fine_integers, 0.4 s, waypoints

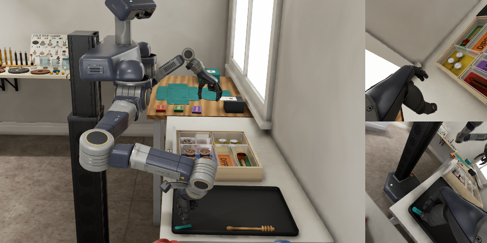R 255 -421 826, 0 0 -100, -28 96 0, 0, tips 15 36 125, 16 58 126, 7 43 74, -10 40 66, -21 39 60. L 397 420 983, 0 0 -100, -97 26 0, 70, tips 15 -4 124, 24 -89 126, 6 -89 125, -10 -40 66, -21 -39 60. Base. Camera 211 -1525 1531, 3 94 -33, 100 -2 2
25520,-42126,82609,4467,-31066,-30,0,1505,3648,12497,1595,5791,12584,666,4337,7386,-963,4025,6573,-2140,3907,5975,39727,42004,98262,-19126,24916,-10,7046,1503,-390,12448,2399,-8930,12574,633,-8942,12527,-964,-4032,6601,-2136,-3942,5952,0,0,0

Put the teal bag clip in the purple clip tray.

26037,-41626,80740,4516,-31032,-62,0,1508,3752,12487,1598,5716,12581,663,4339,7337,-967,4037,6529,-2102,3920,5941,39780,42072,98245,-19130,24920,-17,7063,1512,-380,12438,2396,-8948,12573,617,-8985,12517,-965,-4036,6615,-2120,-3942,5955,0,0,0
